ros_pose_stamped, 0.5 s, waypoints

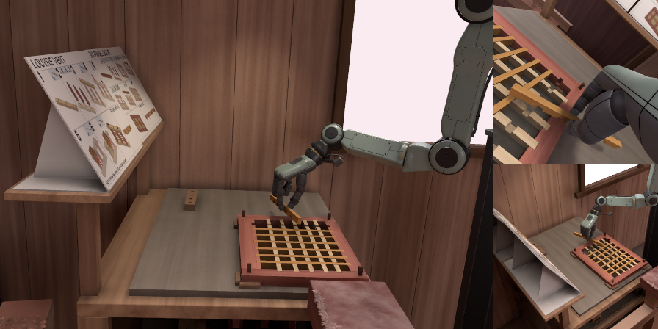R 522 -163 85, 11 3 -99, 98 13 12, 0, tips 19 41 148, 22 68 151, 8 52 85, -14 49 76. Base. Camera 764 1267 592, -8 -96 -26, -100 7 5
pose: {position: {x: 0.5220, y: -0.1630, z: 0.0847}, orientation: {x: 0.657, y: 0.751, z: 0.048, w: 0.034}}
gripper: {position: 0.0002}
thumb: {thumb_x: 0.0194, thumb_y: 0.0411, thumb_z: 0.1484}
index: {index_x: 0.0216, index_y: 0.0682, index_z: 0.1506}
middle: {middle_x: 0.0079, middle_y: 0.0524, middle_z: 0.0850}
ring: {ring_x: -0.0139, ring_y: 0.0489, ring_z: 0.0756}
base: {forward: 0.0000, left: 0.0000, turn_left: 0.000}

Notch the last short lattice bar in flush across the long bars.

pose: {position: {x: 0.5207, y: -0.1484, z: 0.0844}, orientation: {x: 0.782, y: 0.621, z: 0.039, w: 0.042}}
gripper: {position: 0.0000}
thumb: {thumb_x: 0.0196, thumb_y: 0.0435, thumb_z: 0.1478}
index: {index_x: 0.0217, index_y: 0.0658, index_z: 0.1500}
middle: {middle_x: 0.0078, middle_y: 0.0523, middle_z: 0.0856}
ring: {ring_x: -0.0135, ring_y: 0.0489, ring_z: 0.0760}
base: {forward: 0.0001, left: 0.0000, turn_left: 0.000}
